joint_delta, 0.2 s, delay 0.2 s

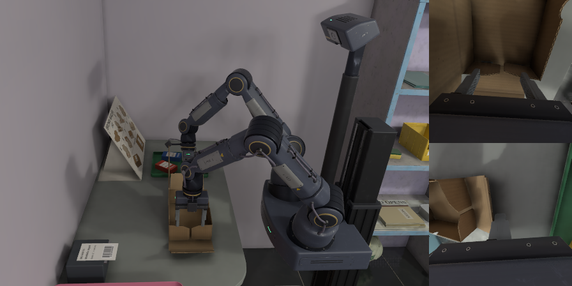R joints 2 40 -30 94 27 54 -42, 466 -293 60, 0 39 -92, 0 -92 -39, 0. L joints -15 46 9 96 -34 51 -44, 469 53 80, 1 0 -100, -100 -1 -1, 79. Torso joints 506. Base. Camera 552 1126 908, -12 -90 -43, -99 10 7

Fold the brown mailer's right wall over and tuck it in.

R432466500529502510562540 L505513498500499490498501 B500500500
